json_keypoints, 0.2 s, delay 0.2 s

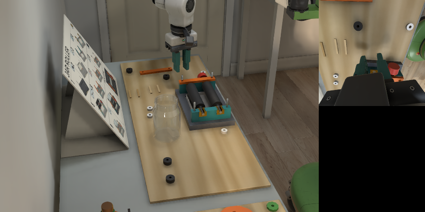R 714 -72 87, 0 -1 -100, -94 -35 0, 25. Base. Camera 884 1283 796, -6 -84 -54, -100 8 -3
{"arm": {"points": [713.9, -70.9, 207.3, 734.5, -63.7, 87.2, 692.5, -79.3, 87.4]}, "base": [0.0, 0.0, 0.000]}

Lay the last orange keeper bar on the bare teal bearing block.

{"arm": {"points": [737.8, -106.4, 195.6, 759.9, -110.7, 75.6, 715.8, -102.7, 75.6]}, "base": [0.2, 0.2, 0.000]}
